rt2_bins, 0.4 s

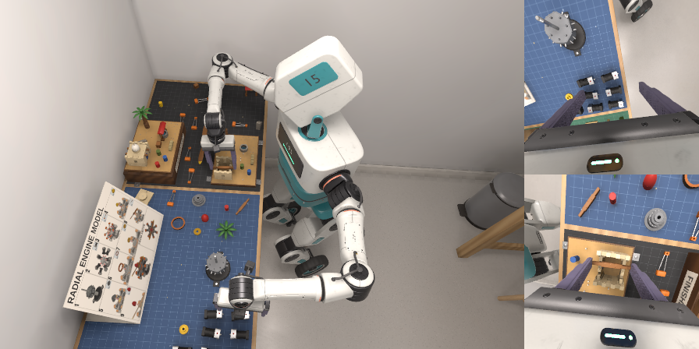R 354 -173 81, -4 15 -99, 91 -40 -10, 91. L 480 421 168, 0 0 -100, -88 47 0, 128. Base. Camera 538 615 1314, -23 -48 -85, -93 37 4

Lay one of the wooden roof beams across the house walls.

0 129 126 127 128 128 127 94 128 128 128 128 128 128 0 128 128 128
